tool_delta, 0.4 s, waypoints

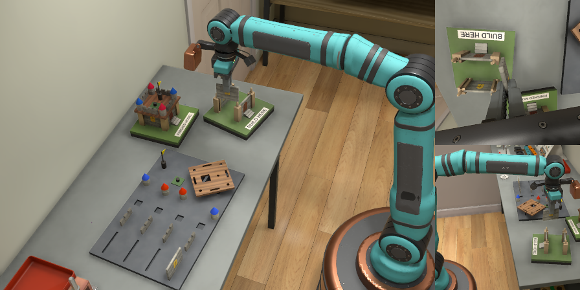R -14 1030 1277, 0 100 -1, -33 -1 -94, 5. Camera 1214, -3 71 70, 100 4 0

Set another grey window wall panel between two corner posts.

R506388501500500530495
